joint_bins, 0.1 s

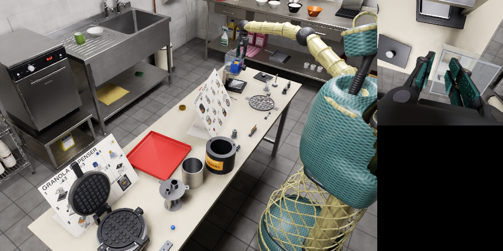R joints 107 25 44 40 -50 -79 -100, 1017 -396 1007, 0 1 -100, 96 27 0, 32. Torso joints 648. Base. Camera -278 1268 2077, 57 -49 -66, -66 -75 -1

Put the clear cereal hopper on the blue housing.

127 128 127 129 128 130 128 73 128 128 128 128
